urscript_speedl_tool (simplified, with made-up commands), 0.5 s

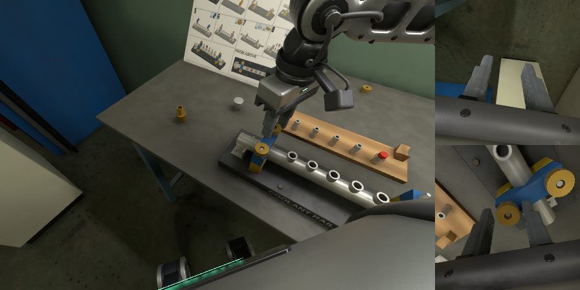R 122 280 255, 0 100 0, -81 0 -59, 36. L -413 172 134, -8 99 6, -62 0 -78, 37. Base. Head -17 54. Camera 387, 0 80 59, 100 0 0

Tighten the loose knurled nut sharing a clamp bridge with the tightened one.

right: speedl(in_tool([-0.001, -0.001, 0.000, 0.00, 0.00, -0.97]), a=5)
right: rq_move(254)
left: speedl(in_tool([0.000, 0.000, 0.000, 0.00, 0.00, 0.00]), a=5)
left: rq_move(168)
set_base([0.000, 0.000, 0.000])
set_head([0.00, 0.00])
